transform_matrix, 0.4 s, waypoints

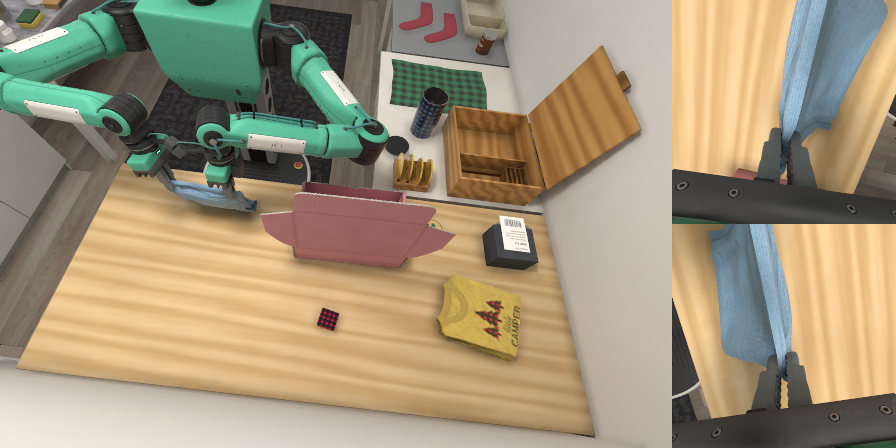R 545 -9 155, 18 17 -97, 98 -3 18, 7. L 550 153 154, 18 -1 -98, -98 0 -18, 7. Base. Camera 984 436 888, -46 1 -89, -11 99 7
right matrix: -0.006 0.983 0.183 0.545 0.984 -0.027 0.175 -0.009 0.177 0.181 -0.967 0.155; gripper: 0.007
left matrix: -0.002 -0.984 0.178 0.550 -1.000 0.001 -0.007 0.153 0.006 -0.178 -0.984 0.154; gripper: 0.007
base: 0.000 0.000 0.000

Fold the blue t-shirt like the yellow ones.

right matrix: -0.005 0.965 0.264 0.532 0.986 -0.040 0.163 -0.008 0.168 0.261 -0.951 0.193; gripper: 0.008
left matrix: -0.003 -0.964 0.265 0.538 -1.000 0.002 -0.003 0.155 0.002 -0.265 -0.964 0.192; gripper: 0.008
